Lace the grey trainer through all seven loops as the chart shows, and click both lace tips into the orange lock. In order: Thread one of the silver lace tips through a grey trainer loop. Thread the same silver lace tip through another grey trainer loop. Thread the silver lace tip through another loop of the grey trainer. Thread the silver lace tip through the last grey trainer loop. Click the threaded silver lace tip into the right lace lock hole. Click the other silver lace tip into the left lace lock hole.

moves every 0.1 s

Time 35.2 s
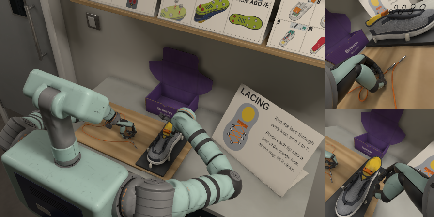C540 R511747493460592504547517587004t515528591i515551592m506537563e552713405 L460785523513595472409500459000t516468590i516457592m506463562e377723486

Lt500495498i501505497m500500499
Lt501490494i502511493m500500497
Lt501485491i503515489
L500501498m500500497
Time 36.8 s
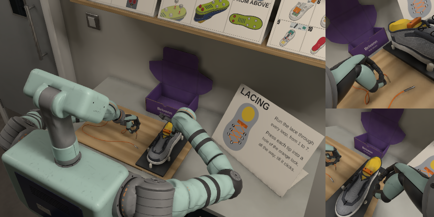C540 R511747493460592504547517586004t515528591i515551592m506537563e552713405 L468774523524595481441499420000t515467591i516458592m506462552e375722486

L505505500501485499500
L503510500500487500500t501491495i502509494
L499513502500492500500t501489494i502511492
L495514504t501491494i502509493
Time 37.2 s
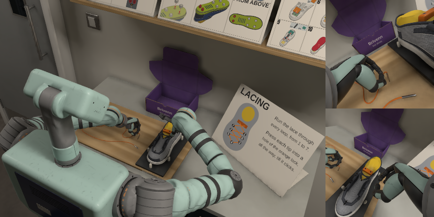C540 R511747493460592504547517586004t515528591i515551592m506537563e552713405 L470778524528595486456500410000t515467591i516458592m506462552e378728482

L492514504t501492495i502508494
L490513504
L491509503
L494505502t501492496
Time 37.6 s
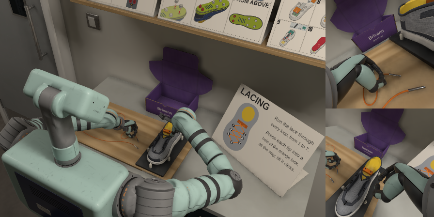C540 R511747493460592504547517586004t515528591i515551592m506537563e552713405 L466784526528595486457500410000t515468591i516458592m506462552e376729481

L497502500t500495497i501504496m500500502
Lt500500499i500497499m500502505
Lt500504500i499492500m499501510
Lt500505500i499492500
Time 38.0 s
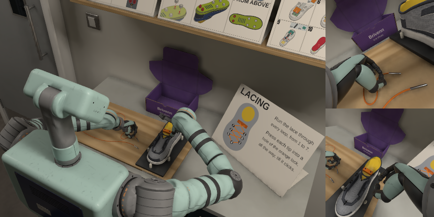C540 R511747493460592504547517586004t515528591i515551592m506537563e552713405 L465785526528595487457500410000t515469590i516453592m505464559e376729481

L499498499
hold
hold
L500497499
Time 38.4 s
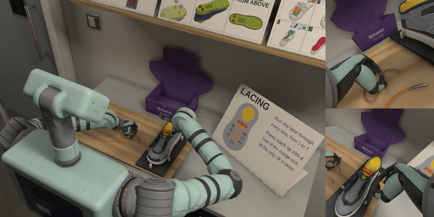C540 R511747493460592504547517586004t515528591i515551592m506537563e552713405 L465785526528595486457500410003t515472590i515449592m505463562e376729481

L498492499500501500500
L495486499499503499500
L493483499499503498500
L494483498499503498500
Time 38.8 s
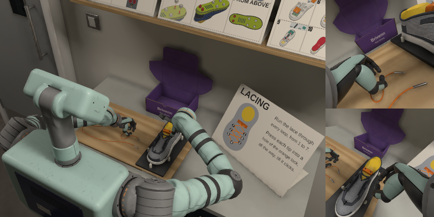C540 R511747493460591504547517587004t515528591i515551592m506537563e552713405 L463779526529594485453500412003t515472590i515449592m505463562e373726482

L497489498
L499496499
hold
hold
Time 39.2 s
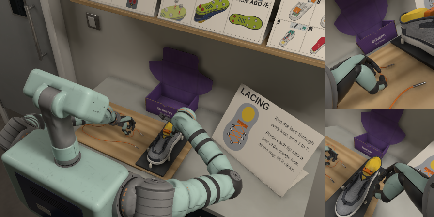C540 R511747493460592504547517586004t515528591i515551592m506537563e552713405 L463778526530594484452500412003t515472590i515449592m505463562e371725483

hold
hold
hold
hold
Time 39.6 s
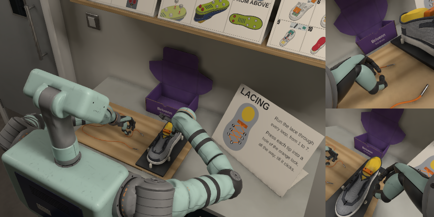C540 R511747493460592504547517586004t515528591i515551592m506537563e552713405 L463778526530594484452500412003t515472590i515449592m505463562e371725483

hold
hold
hold
hold
